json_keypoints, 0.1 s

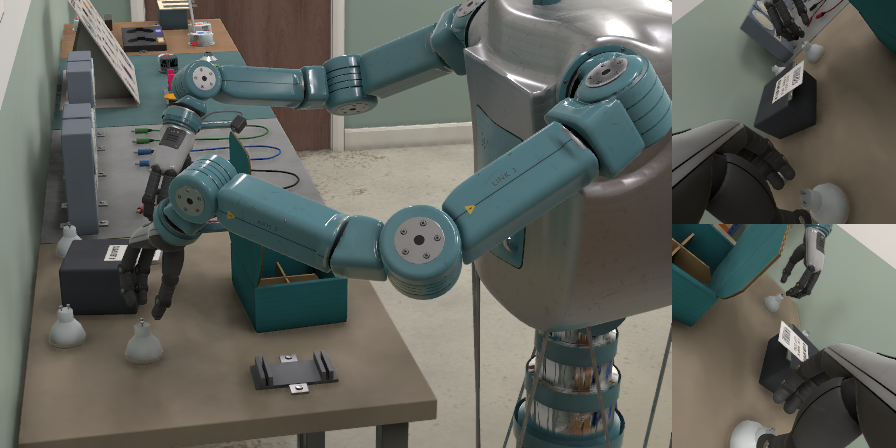R 604 -290 85, 18 0 -98, 45 89 8, 33, tips 15 23 124, 21 71 125, 4 70 125. L 649 47 82, 20 5 -98, -47 88 -5, 33, tips 15 -23 124, 21 -71 126, 4 -71 125. Base. Camera 686 1420 724, -20 -91 -36, -98 21 0
{"right": {"points": [582.4, -289.9, 203.2, 592.6, -313.8, 83.1, 616.3, -266.6, 87.4], "thumb": [14.6, 22.5, 123.9], "index": [21.4, 70.8, 125.0], "middle": [4.2, 70.4, 125.0]}, "left": {"points": [625.7, 41.4, 199.9, 636.9, 70.5, 81.1, 661.6, 23.9, 83.8], "thumb": [14.8, -22.8, 123.9], "index": [21.1, -70.6, 125.6], "middle": [4.0, -70.7, 125.2]}, "base": [0.0, 0.0, 0.000]}

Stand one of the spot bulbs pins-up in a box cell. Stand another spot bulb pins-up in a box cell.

{"right": {"points": [601.0, -292.2, 198.6, 616.2, -319.5, 79.7, 635.7, -270.1, 82.8], "thumb": [14.7, 22.4, 123.9], "middle": [4.3, 70.5, 124.9]}, "left": {"points": [631.1, 35.3, 196.9, 644.2, 65.7, 78.6, 669.2, 19.3, 81.2], "thumb": [14.9, -22.7, 123.9], "index": [21.0, -70.4, 125.5], "middle": [4.2, -71.1, 125.2]}, "base": [0.1, 0.0, 0.000]}
